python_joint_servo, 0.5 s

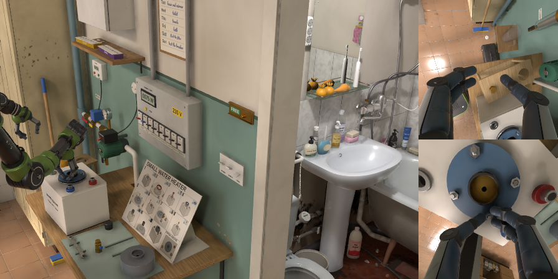R joints -26 21 81 40 -101 95, 511 69 237, 1 -1 -100, 49 -87 1, 7, tips 0 -13 146, 12 12 147, -12 11 146. L joints 33 6 111 37 -75 121, 551 439 322, 31 14 -94, 87 -44 22, 42, tips 0 30 146, 12 -28 146, -12 -29 147. Torso joints 841. Base. Camera -408 -1610 1207, 68 62 -40, 67 -74 1
right.servo_j([-0.461, 0.372, 1.410, 0.700, -1.762, 1.656])
right.gripper.move(0.007)
right.move_thumb(0.000, -0.013, 0.146)
right.move_index(0.012, 0.012, 0.147)
right.move_middle(-0.012, 0.011, 0.146)
left.servo_j([0.573, 0.107, 1.937, 0.642, -1.314, 2.105])
left.gripper.move(0.042)
left.move_thumb(0.000, 0.030, 0.146)
left.move_index(0.012, -0.028, 0.146)
left.move_middle(-0.012, -0.029, 0.147)
torso.move(0.841)
base.move(0.000, 0.000, 0.000)

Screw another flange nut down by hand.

right.servo_j([-0.457, 0.339, 1.454, 0.697, -1.661, 1.800])
right.gripper.move(0.000)
right.move_thumb(0.000, 0.000, 0.141)
right.move_index(0.012, 0.000, 0.143)
right.move_middle(-0.012, 0.002, 0.143)
left.servo_j([0.574, 0.106, 1.939, 0.643, -1.315, 2.106])
left.move_thumb(0.000, 0.030, 0.145)
left.move_index(0.012, -0.029, 0.146)
